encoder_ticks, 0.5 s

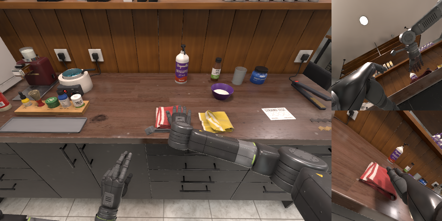R joints 62 22 -79 96 7 -80 81, 571 -46 931, 35 -3 -94, 93 -9 35, 30, tips 56 104 74, 27 143 97, 4 153 102, -18 145 97, -40 123 85. L joints 41 43 -110 101 -93 -94 130, 397 135 913, 96 -25 -12, -12 3 -99, 96, tips 15 12 123, 24 -106 124, 7 -106 125, -10 -41 66, -21 -39 60. Torso joints 341. Base. Head 0 39. Camera 83 1 1443, 77 0 -64, 0 -100 0
2752,2295,1150,3140,2129,1138,2969,30,56,104,74,27,143,97,4,153,102,-18,145,97,-40,123,85,2519,2539,794,3198,994,979,3530,96,15,12,123,24,-106,124,7,-106,125,-10,-41,66,-21,-39,60,341,0,0,2048,2047,2493

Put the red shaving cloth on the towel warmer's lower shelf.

2714,2283,1118,3088,2078,1184,3011,30,56,104,74,27,143,97,4,153,102,-18,144,97,-40,123,86,2519,2539,794,3198,994,979,3530,96,15,13,123,24,-106,124,7,-106,125,-10,-41,66,-21,-39,60,341,0,0,2048,2048,2491
